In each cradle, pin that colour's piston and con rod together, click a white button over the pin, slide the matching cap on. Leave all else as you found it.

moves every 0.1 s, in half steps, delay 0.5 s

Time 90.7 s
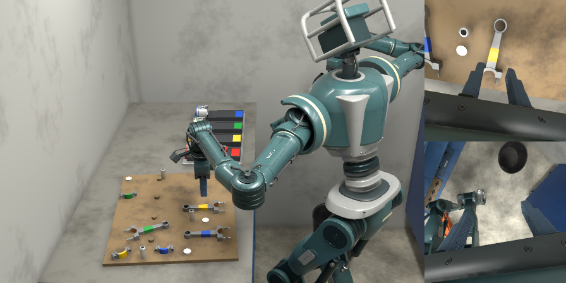C529 R616711742500600500572500569080e687676729 L479735598501600501501499600035e509687530

L498528499
L498540499
L500542500
L500538500
L500530500
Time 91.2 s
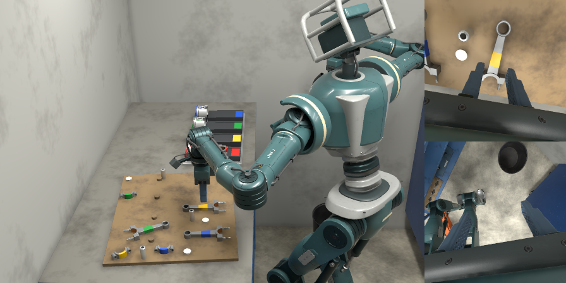C529 R616711742500600500572500569080e687676729 L478738598500600500501500600035e509686529

L500516500
L500506500
hold
hold
L500500500500500500465
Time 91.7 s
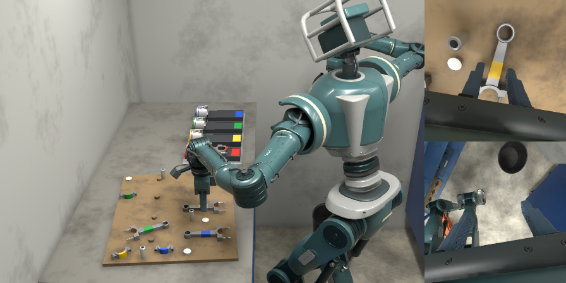C529 R616711742500600500572500569080e687676729 L478748597501600500502500600035e508685529

hold
hold
hold
hold
hold
hold
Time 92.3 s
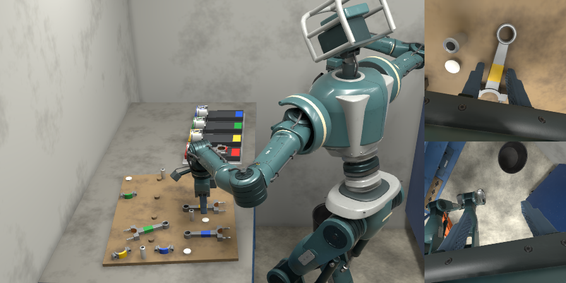C529 R616711742500600500572500569080e687676729 L478750597500600500501500600027e508685530

hold
L500476500e504510499
L501450502
L503420518
L508404539
L513414577500502500500
L519440609
